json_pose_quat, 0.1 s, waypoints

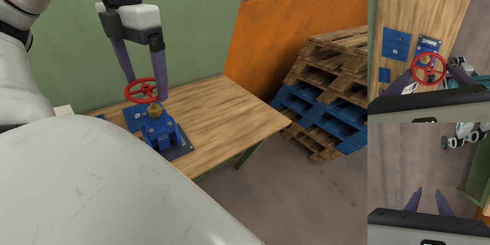R 382 -588 1128, 0 0 -100, 40 92 0, 45. L 290 321 1136, 0 0 -100, 4 -100 0, 119. Base. Head 40 49. Camera 130 51 1325, 50 43 -75, 64 -76 0
{"right": {"position": [0.382, -0.588, 1.128], "rotation": [0.002, 0.205, 0.979, 0.000], "gripper": 0.045}, "left": {"position": [0.290, 0.321, 1.136], "rotation": [0.001, 1.000, 0.021, 0.001], "gripper": 0.119}, "base": [0.000, 0.000, 0.000], "head": [0.700, 0.850]}

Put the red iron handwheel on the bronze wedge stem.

{"right": {"rotation": [0.001, 0.201, 0.980, 0.003]}, "left": {"position": [0.294, 0.324, 1.134], "rotation": [-0.001, 1.000, 0.026, 0.000], "gripper": 0.112}}
